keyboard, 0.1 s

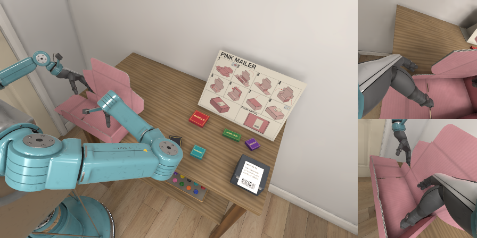R -246 734 626, -14 99 3, -14 -5 99, 96, tips 15 -12 123, 21 104 125, 4 106 125. L -405 763 791, 59 52 -62, -33 -55 -77, 96, tips 15 9 124, 21 -102 125, 4 -102 126. Base. Camera 841, 6 76 64, 100 -8 0

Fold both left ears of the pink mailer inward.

R> a4 f6 w3 q2 l3
